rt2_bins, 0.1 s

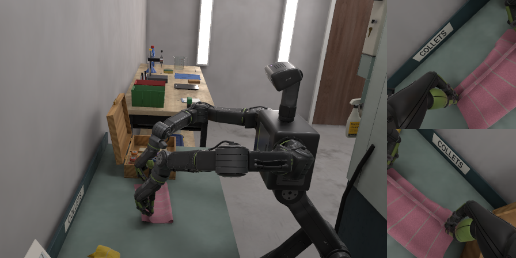R 566 -68 45, -23 2 -97, 94 24 -22, 0, tips 15 40 125, 23 47 124, 7 50 125, -10 43 56, -22 42 51. L 542 171 47, -22 2 -98, -98 2 22, 0, tips 14 -41 126, 23 -44 124, 7 -53 128, -11 -43 56, -22 -41 51. Base. Camera 484 1286 792, -7 -93 -35, -100 5 7

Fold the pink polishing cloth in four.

0 123 128 132 129 124 128 255 128 128 128 128 128 128 128 128 128 128 128 128 128 128 128 122 128 134 127 124 129 255 128 128 128 128 128 128 128 128 128 128 128 128 128 128 128 128 128 128
